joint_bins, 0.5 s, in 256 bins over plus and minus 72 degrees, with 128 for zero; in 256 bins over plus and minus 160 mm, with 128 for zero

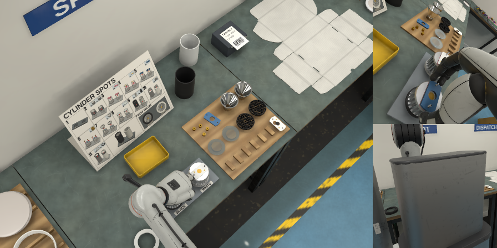R joints 14 -8 119 -62 81 74, 447 -223 91, 1 1 -100, -10 -99 -1, 75, tips 21 18 177, 34 114 178, 9 114 178, -14 57 91, -30 54 82. Torso joints 325. Base. Camera 156 124 1566, 27 -36 -89, -75 -66 4

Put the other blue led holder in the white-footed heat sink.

128 127 124 127 133 123 141 128 128 128 128 128 128 128 128 128 128 128 130 128 129 129 128 128 128 128
